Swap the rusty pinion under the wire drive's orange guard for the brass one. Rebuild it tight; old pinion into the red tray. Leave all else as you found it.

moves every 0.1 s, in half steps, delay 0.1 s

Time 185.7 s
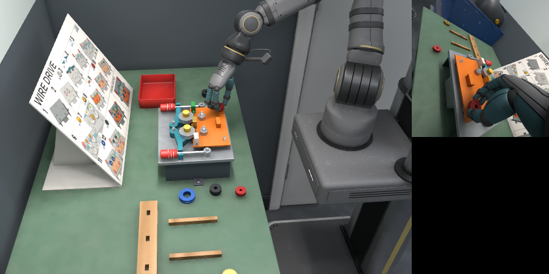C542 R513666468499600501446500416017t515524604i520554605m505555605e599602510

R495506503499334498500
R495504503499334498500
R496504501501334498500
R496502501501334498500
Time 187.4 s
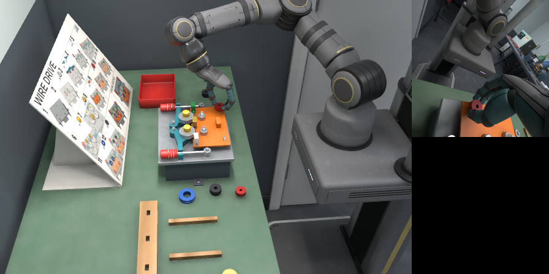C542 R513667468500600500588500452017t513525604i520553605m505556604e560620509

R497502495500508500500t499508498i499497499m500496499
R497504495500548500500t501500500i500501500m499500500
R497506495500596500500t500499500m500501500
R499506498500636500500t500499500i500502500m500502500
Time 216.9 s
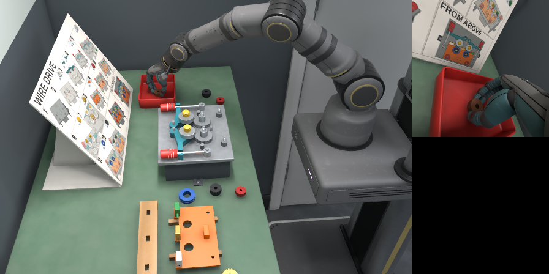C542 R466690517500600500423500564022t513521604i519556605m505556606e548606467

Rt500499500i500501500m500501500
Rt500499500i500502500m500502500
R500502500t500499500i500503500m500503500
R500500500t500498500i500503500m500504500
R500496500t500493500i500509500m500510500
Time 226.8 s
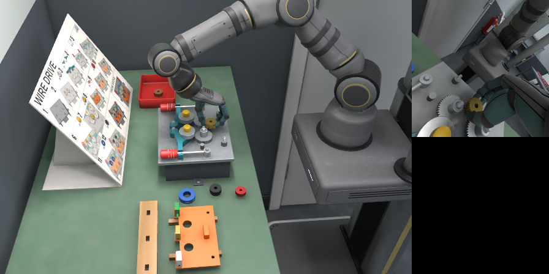C542 R507669453500600500600500503021t512521605i520555606m504554605e552603475

hold
hold
R500500500
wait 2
R501500498
hold
R502504499
R502508501t501521493m501492497
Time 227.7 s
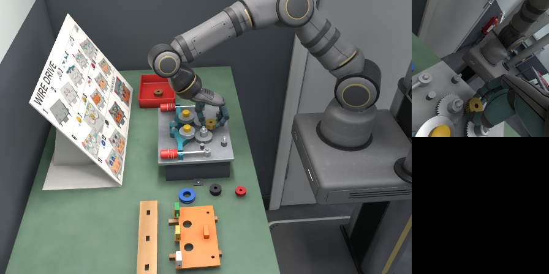C542 R507670452500600500600500503021t512521605i520555606m504554605e552603475

R502512501
R499514502
R499514502
R500516500
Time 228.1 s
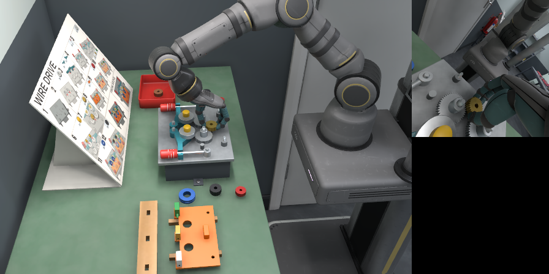C542 R508672453500600500600500503021t511522604i520555606m506555605e551604475

R500512500
R500508500
hold
hold
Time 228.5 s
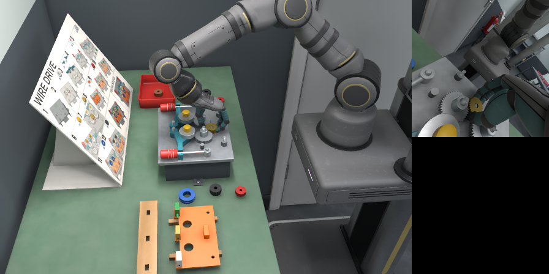C542 R508673453500600500600500503021t511522604i520555606m506555605e551604475

hold
Rt502516496i498490497m500493498
Rt501505499i499497499m500498499
Rt500499500i500501500m500501500
Rt500499500i500501500m500501500
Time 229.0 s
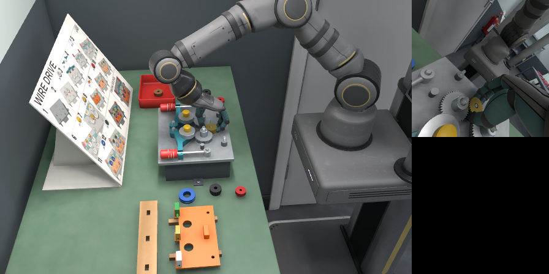C542 R508673452500600500600500503024t512520605i520556606m506556605e551604475

Rt500499500i500502500m500502500
Rt500498500i500502500m500503500
R500496500i500502500
R500486500i500502500
R500464500500502500500t500500499i500502500
R499442496500506500500t500501500
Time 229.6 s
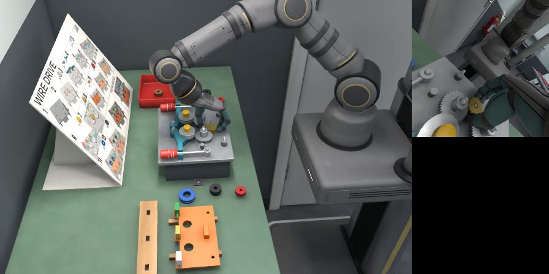C542 R508672452500600500600500503029t511518605i520559606m506559606e552604475

R499430483500522500500t501502500
R498434468500540500500i500499500
R497456443500572500500
R495482420498600499500
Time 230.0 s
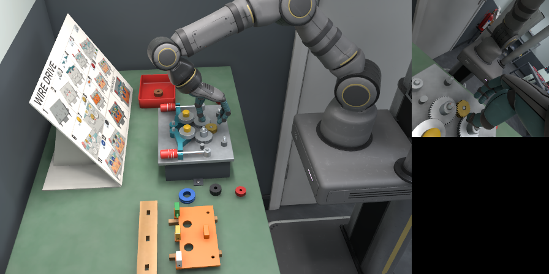C542 R507663449500600500600500490027t512519604i520560606m506559606e554601474

R495504399498628499500
R494516386498646499500
R495524378498656499500
R495526376498660499500
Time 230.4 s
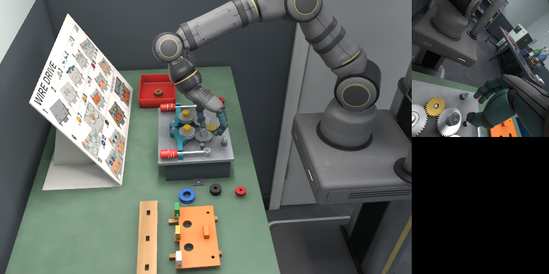C542 R507663434499600501573501432027t512520604i520559606m506559606e559596473

R495528376496662499500
R494530380498660499500
R494528388498652501500
R494528396498642501500
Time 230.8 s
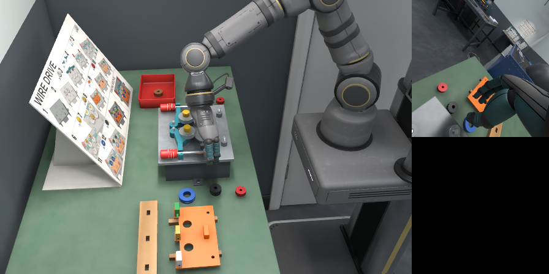C542 R506667414500600501498502400026t512520604i520559606m506559606e571589467

R495524407498626501500
R497520420497608503500
R497514429497592503500
R498510433496582505500
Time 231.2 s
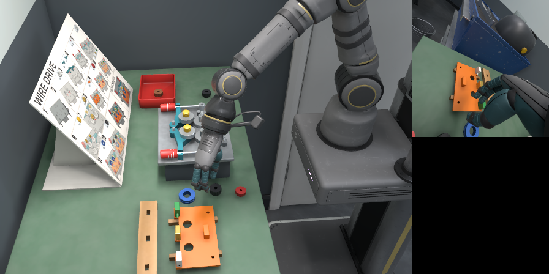C542 R505672401502600502436503423026t512520604i520559606m506559606e577586458

R498510433497578503500
R497512431499582504500
R495512430501586504500
R493516436500580506500
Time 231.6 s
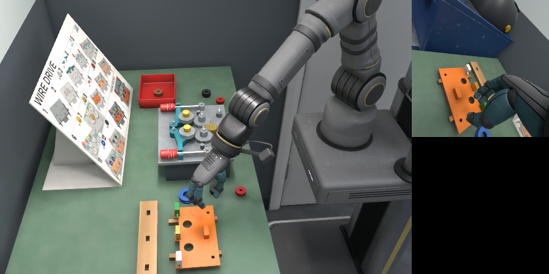C542 R505674390503600500410503456026t512520604i520559606m506559606e579588445

R493524450502566509500
R495526467500544506500
R497522482501524504500
R498514493
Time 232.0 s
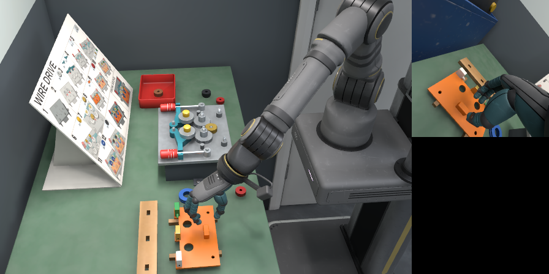C542 R505678382501600500401501489026t512520604i520559606m506559606e580592435

hold
hold
hold
hold
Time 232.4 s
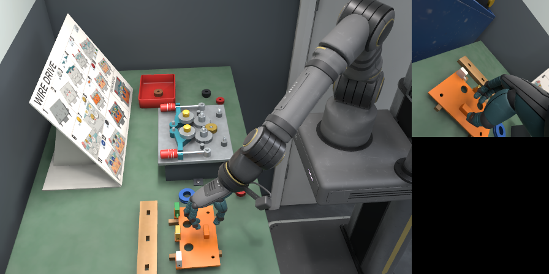C542 R505679382500600500400500491026t512520604i520559606m506559606e580593433

hold
hold
R499500504
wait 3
Rt500501500i500499500m500499500
R497510503
R497524503
R497534503
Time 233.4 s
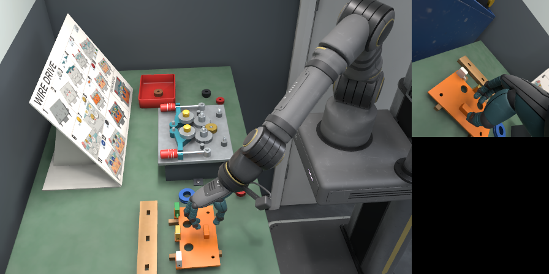C542 R504680382500600500400500491025t512520604i520558606m506558605e580593433

R498538501
R499534502
R499530504
hold
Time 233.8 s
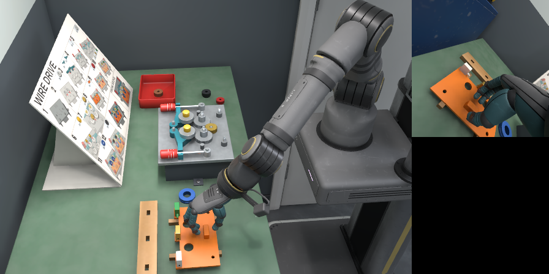C542 R504685382500600500400500491025t512521604i520558606m506558605e579595430

hold
hold
hold
hold
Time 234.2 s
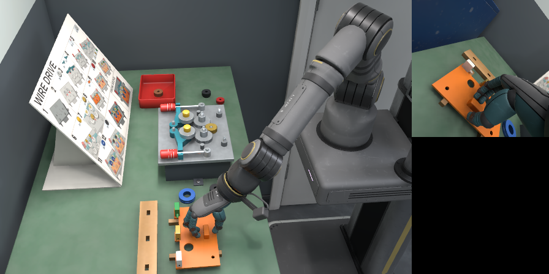C542 R504687382500600500400500491025t512521604i520558606m506558605e579595430

Rt500505500i500493500m500494500
hold
Ri500493499m500494500
Rt500504500i500492499m500494500
Rt500504500m500494500
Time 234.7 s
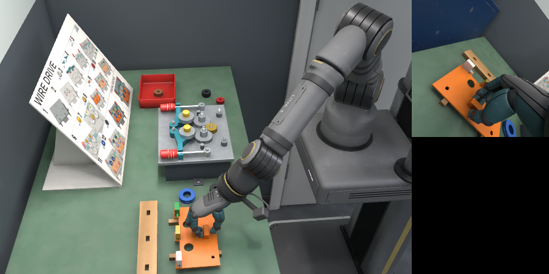C542 R504687382500600500400500491013t513525604i520550605m506551606e579595430

Rt500504500i500499500m500494500
Rt500499500m500494500
Rt500504499i499497499m500498499
Rt501509497i499494498m499496497
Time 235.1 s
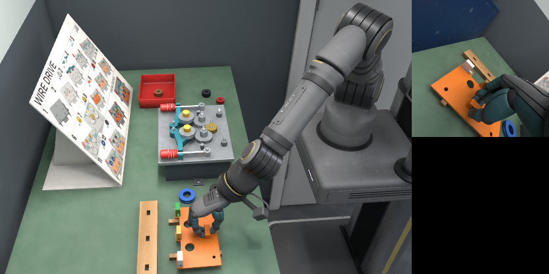C542 R504687382500600500400500491010t512525605i520549605m506547607e579595430

Rt501515495i498492498m499495496
R499498502499500504500
R500496500500500508500
R500490500499500512500m500494497
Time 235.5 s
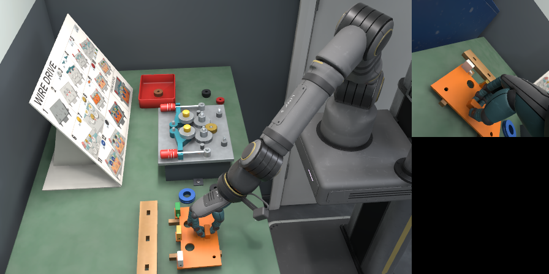C542 R504687382499600500400499491007t512527604i520547606m505548605e579595429

R501482502t502513496
R501462502498500508500i499493497
R500436506
R500408521
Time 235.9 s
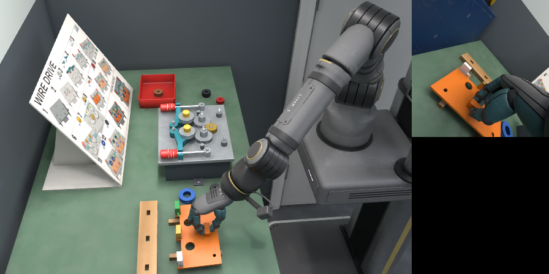C542 R504683382494600499401494491007t512528604i520547606m506548605e582594431

R503388540
R507392572
R509406600
R513432624
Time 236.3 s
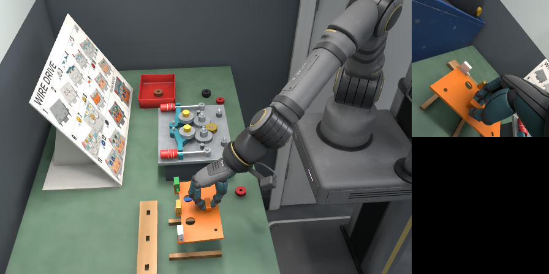C542 R505667391493600499401493491007t512528604i520547605m506548605e586587444

R515452639
R517466648
R516474652
R515476654
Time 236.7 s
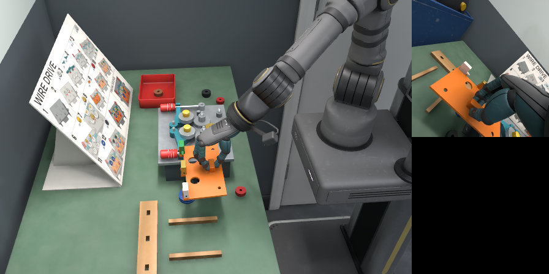C542 R507660412493600499401493491007t512528604i520547605m506548605e593583462

R515478654
R516476652e559516610
R516478650e559524608
R516484637e555528594
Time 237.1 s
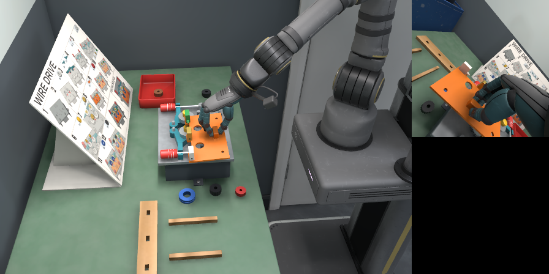C542 R510656436493600499401493491007t512528604i520547605m506548605e602584479

R513496618e546528575
R509516588e531520544
R505534557e514508516
R503540532e503500497
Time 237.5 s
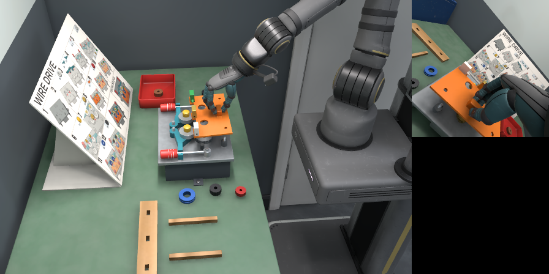C542 R512657451493600499401493491007t512528604i520547605m506548605e608588488

R502536515e496494486
R500524506e495496488
Re496498493
hold
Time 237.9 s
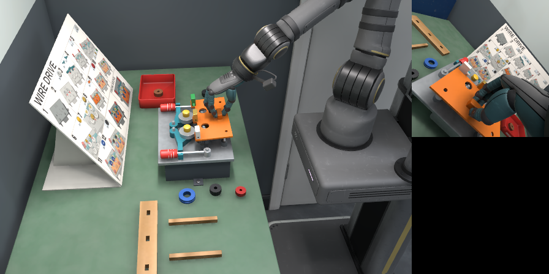C542 R512662453494600499401494491007t512528604i520547605m506548605e608587486

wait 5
R498500499
hold
hold
hold
R497502503498504508500
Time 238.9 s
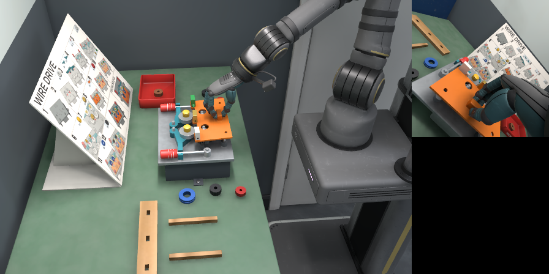C542 R512662453494600499401494491007t512528604i520547605m506548605e607587486

R497508503497506512500
R498512501497506512500
R498512499
hold
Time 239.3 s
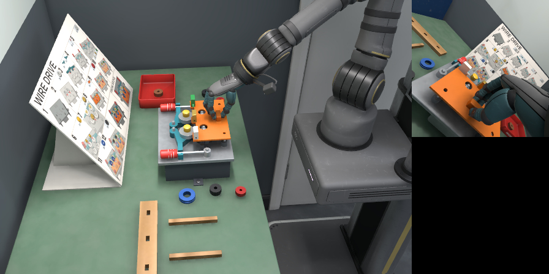C542 R511664453488599498401488494007t512528604i520547605m506548605e609586482

hold
hold
R499500502
hold
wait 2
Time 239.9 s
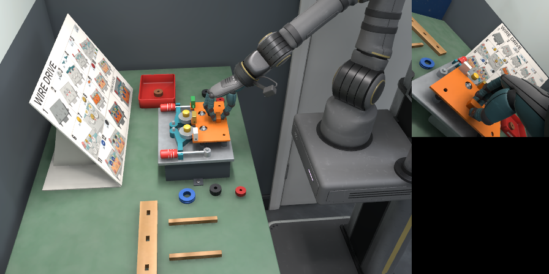C542 R511665453488599498401488494007t512528604i520547605m506548605e609586482

hold
R498500501
R498502501498498499500
R498506501
R498510501
R499514502
R498498499
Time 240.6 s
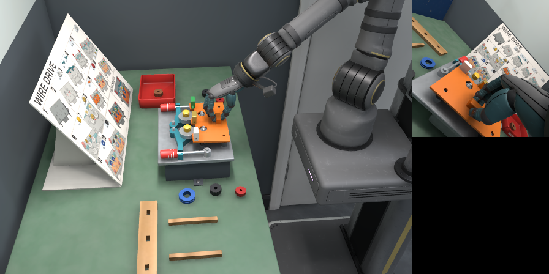C542 R511665453488599497401488494007t512528604i520547605m506548605e608585481

R498498501
hold
hold
hold
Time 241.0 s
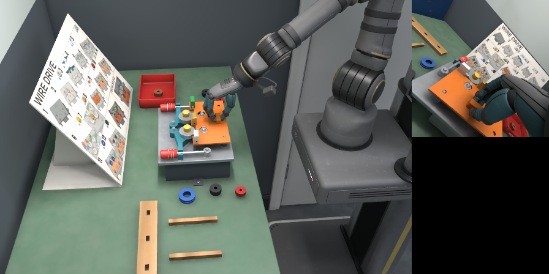C542 R511665453488599497401488494007t513528604i520547605m506548605e608585482

hold
hold
R499500502496500501500
R499500502490502499500
R499502502488502499500
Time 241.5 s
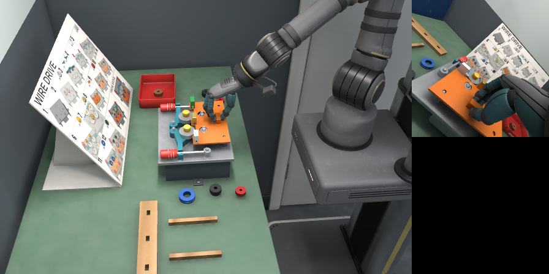C542 R511665453488599495401488494007t513528604i520547605m506548605e608586482

R499500502
hold
R501500502
hold
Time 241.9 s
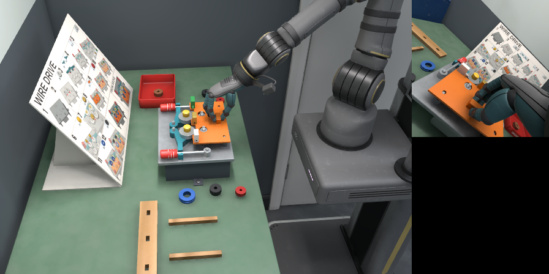C542 R511665453489599492401488495007t512528604i520547605m506548605e608586484

R501500504
hold
R498500501
hold
hold
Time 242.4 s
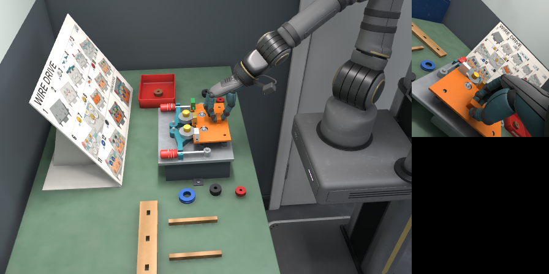C542 R512666454489599492401488495007t513528604i520547605m506548605e608586484

R498502499
R498506499
R500510500
R499512502
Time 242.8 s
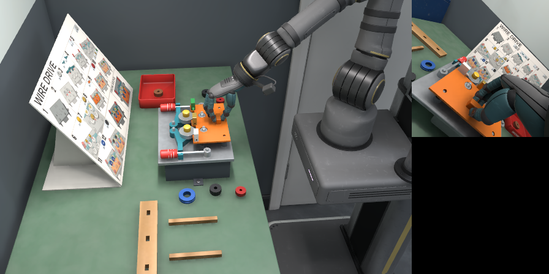C542 R511666454489599492401488495007t513528604i520547605m506548605e608586483

R499512502
R498512501
R498510499t502512497i499492497
R498508499
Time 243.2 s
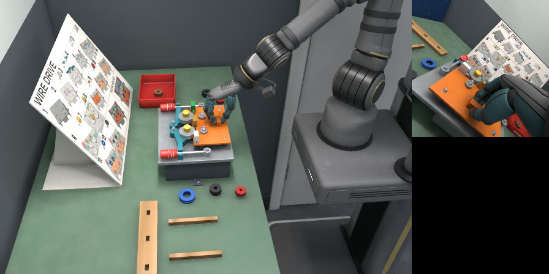C542 R511668454489599492401488495007t513528604i520547605m506548605e607585481

hold
hold
hold
R498500499
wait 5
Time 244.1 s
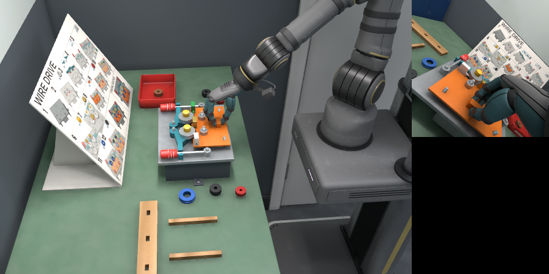C542 R511669453489599492401488495009t513527605i521548606m506549606e607585480

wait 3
Rt501506499i499496499m499497499
R498502501t500499500i500499500m500499500
Ri500501500m500501500
Rt500498500i500502500m500502500
Rt500498500i500503500m500503500
Rt500497500i500503500m500503500
R499498502t500490500i500509500m500509500
R500492500t500484500i499513500m500512500
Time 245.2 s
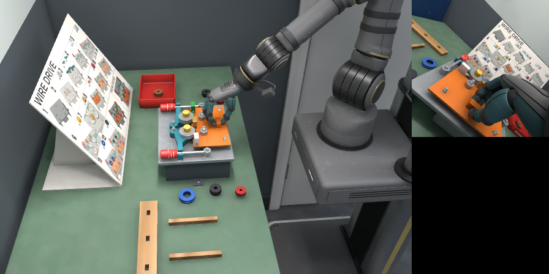C542 R511669453489599492401488495015t513525604i521552606m506553606e607585480

R501476498t500483499m500511499
R502462492500502500500t500490499m499506499
R507466475501504498500t500501500
R516480449502508494500
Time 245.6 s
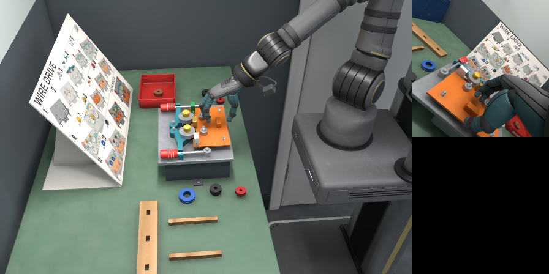C542 R512664452489599492401488496040t513510604i520563606m505563605e609586483

R527500412505514491500t500505501
R538516380505520489500
R545526355508524488500
R549534346508526488500
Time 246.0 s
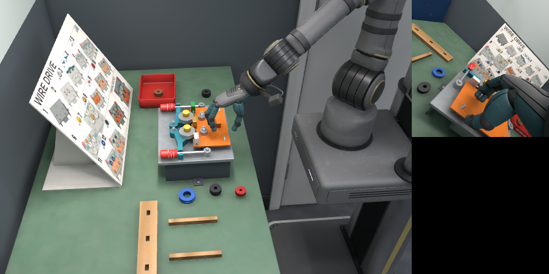C542 R517665437493600496400493505035t513515605i520563606m505563605e606584475

R548546358508524488500
R541558383505520489500
R529572419
R518578451501508496500
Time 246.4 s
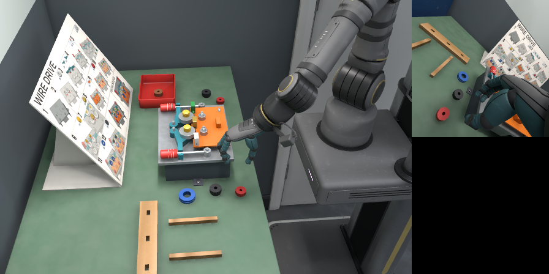C542 R524673417499600500401499516035t513515605i520563606m505563605e596582462

R509562475
R503540490
R501520498
hold
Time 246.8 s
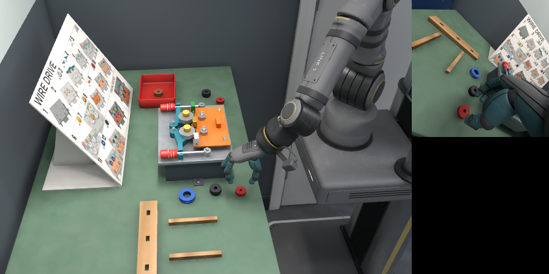C542 R525681414499600500402499518035t513515605i520563606m505563605e591583456

hold
hold
hold
R498514499
R498528499
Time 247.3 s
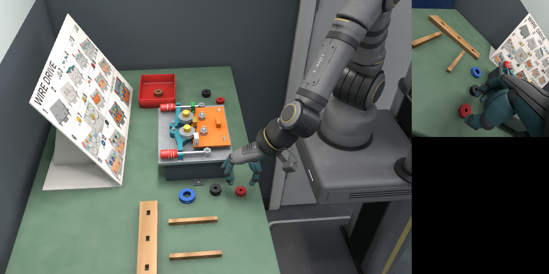C542 R525682414499600500402499518035t513515605i520563606m505563605e591583455

R498540501
R499542502
R499538502
R499530502
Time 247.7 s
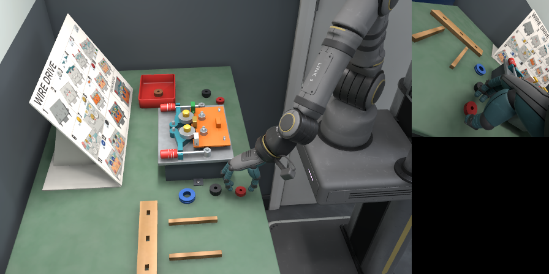C542 R525688414500600500402500518035t513515605i520563606m505563605e588584451

R499520502
hold
hold
hold
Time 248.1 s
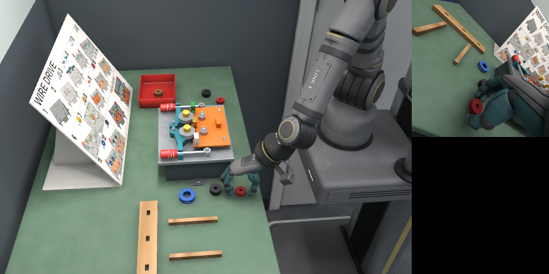C542 R525691414500600500402499518035t513515605i520563606m505563605e586585450

hold
Rt500503500i500496500m500498501
Rt500505500i500494500m500496501
Rt500505500i500493500
Rt500505500i500493500m500494500
Rt500505500i500493500m500494500
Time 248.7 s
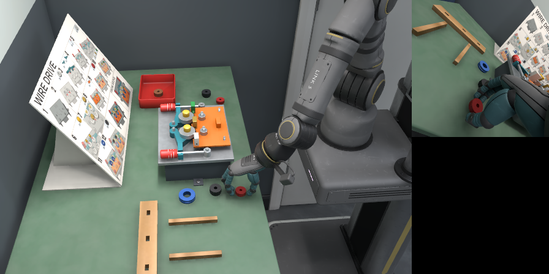C542 R525691414500600500402499518026t513519605i520557606m505560606e586585450

Rt500505500i500493500m500494500
Rt500500499i499498499m500494499
Rt500505499i499496499m500498499
R498496499t501512497i499494498m500496498
